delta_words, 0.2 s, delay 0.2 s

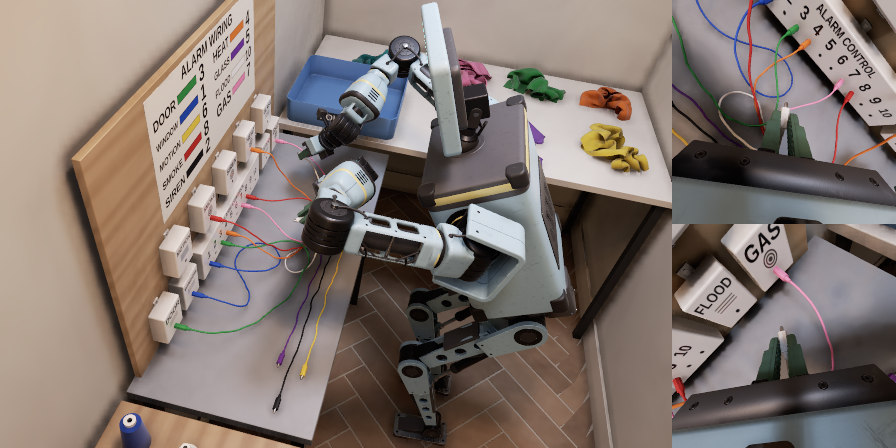R -9 1079 1447, -54 76 36, 69 15 70, 11. L 2 1055 1133, -67 74 -4, -31 -22 92, 11. Base. Camera 1975, 6 69 72, 100 -9 0

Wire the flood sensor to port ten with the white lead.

R left 24 up 4 away 12 tipnear 2 ccw 15 tipleft 1 close 11 L left 9 up 7 away 93 tipaway 3 cw 14 tipleft 1 close 11 B500500500
